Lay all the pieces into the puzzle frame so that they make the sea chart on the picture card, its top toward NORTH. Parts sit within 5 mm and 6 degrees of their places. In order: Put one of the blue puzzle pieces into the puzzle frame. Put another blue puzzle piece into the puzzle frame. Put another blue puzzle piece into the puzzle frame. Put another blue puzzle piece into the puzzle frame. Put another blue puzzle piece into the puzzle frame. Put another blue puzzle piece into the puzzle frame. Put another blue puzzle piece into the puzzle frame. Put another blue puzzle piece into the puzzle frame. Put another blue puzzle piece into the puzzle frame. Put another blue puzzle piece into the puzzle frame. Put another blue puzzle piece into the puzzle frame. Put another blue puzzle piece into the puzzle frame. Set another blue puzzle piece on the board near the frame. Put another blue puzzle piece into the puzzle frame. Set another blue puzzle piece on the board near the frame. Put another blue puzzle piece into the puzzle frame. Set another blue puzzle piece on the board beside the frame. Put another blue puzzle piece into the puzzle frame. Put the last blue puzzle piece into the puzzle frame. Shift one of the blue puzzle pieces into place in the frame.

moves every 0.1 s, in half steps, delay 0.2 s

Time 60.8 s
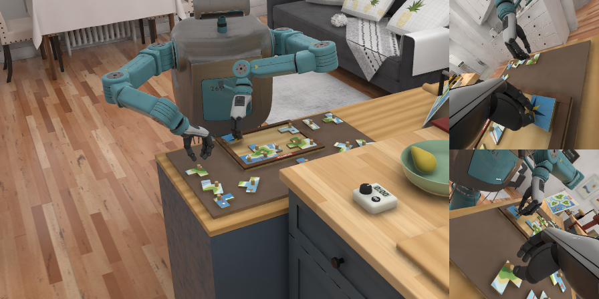C528 R461722655501600500586499551017t515530624i524563625m506563625e395673693 L494725698500600500514500599004t515465624i525445625m506447626e570664718

hold
hold
hold
hold
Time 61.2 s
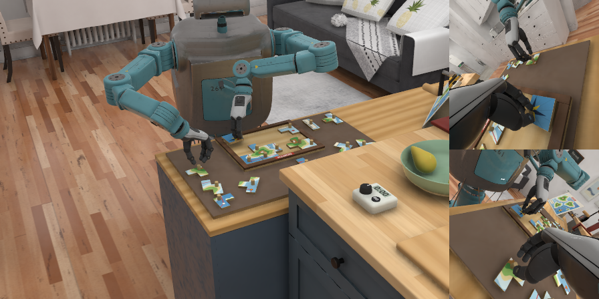C528 R461724655500600500585500553017t515530624i524563625m506563625e396674692 L494725698500600500514500599004t515465624i525445625m506447626e570664718

L502502496500508502500
L504504494502514504500
L504506498502512502500
L502506500
L500508500
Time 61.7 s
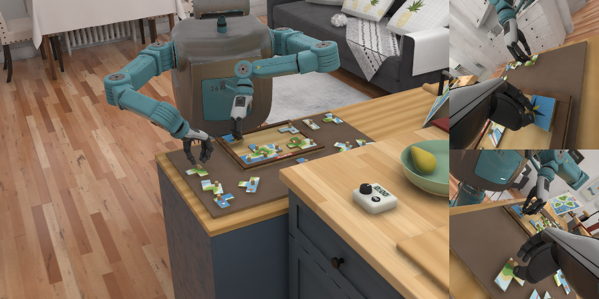C528 R461724655500600500585500553017t515530624i524563625m506563625e396674692 L495725698499600500519500598004t515465624i525445625m506447626e573665719

R498502500 L500508500
R498512500 L498508500
R498524502 L496506502
R500528502 L496506502
